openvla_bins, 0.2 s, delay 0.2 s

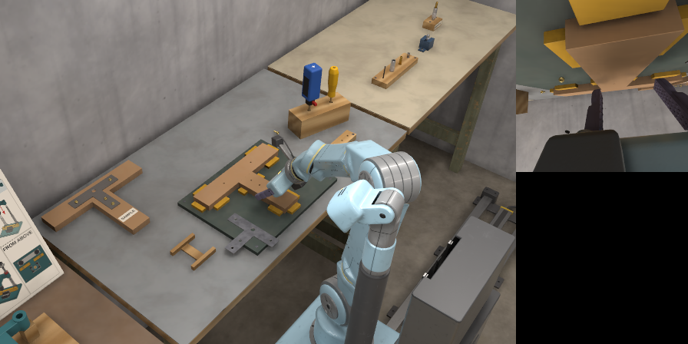R 47 23 1580, -53 26 80, -59 56 -58, 67. Base. Camera 1107, 1 -75 -66

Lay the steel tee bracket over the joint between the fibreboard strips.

120 135 117 132 129 81 239 128 128 128
